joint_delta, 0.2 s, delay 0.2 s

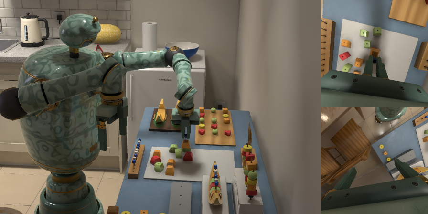R joints 136 61 -105 102 157 -130 87, 454 -344 1129, 0 0 -100, 0 100 0, 110. L joints 110 27 -109 95 130 -109 28, 500 171 932, -6 25 -97, 95 30 2, 11. Torso joints 285. Base. Camera 1085 -1415 1721, -38 85 -37, 91 41 1

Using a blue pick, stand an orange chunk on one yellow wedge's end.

R500500500500500500500500 L548711496675488493472497 B500500500
